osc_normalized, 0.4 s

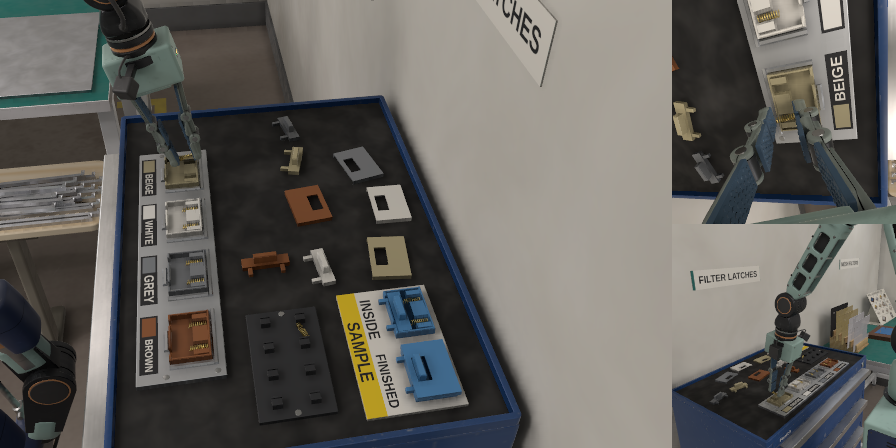R 406 86 54, 23 0 -97, -97 -5 -23, 23. Camera 454 -837 716, 15 73 -67, 98 -18 2

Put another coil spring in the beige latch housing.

[-0.010, 0.032, -0.005, 0.011, -0.002, -0.044, 0.70]
